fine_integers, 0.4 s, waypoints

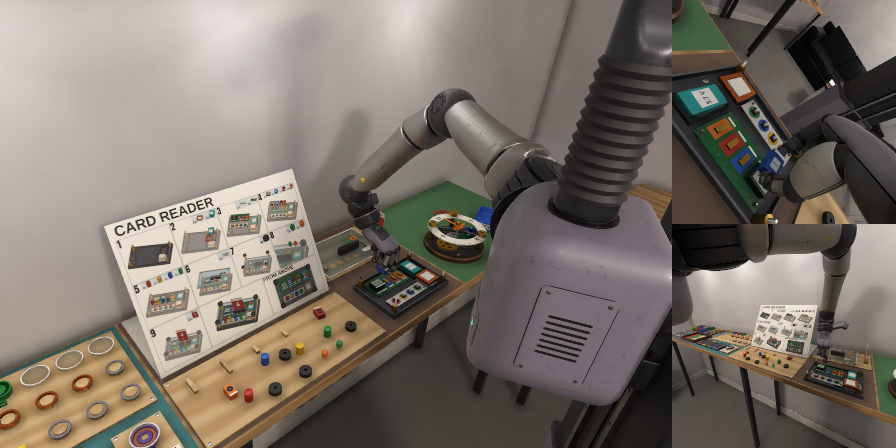R 315 -416 57, 0 0 -100, -94 35 0, 12, tips 13 22 104, 12 55 105, 6 38 52, -8 36 47. Base. Camera 170 487 724, 25 -82 -52, -94 -32 6
31512,-41562,5730,17962,-25765,-28,1203,1313,2193,10397,1247,5508,10527,576,3805,5245,-828,3568,4716,0,0,0

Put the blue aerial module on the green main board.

30604,-42965,2876,16006,-27031,-47,0,1372,3700,9941,1482,3953,10041,575,3808,5238,-826,3572,4708,-7,-8,0
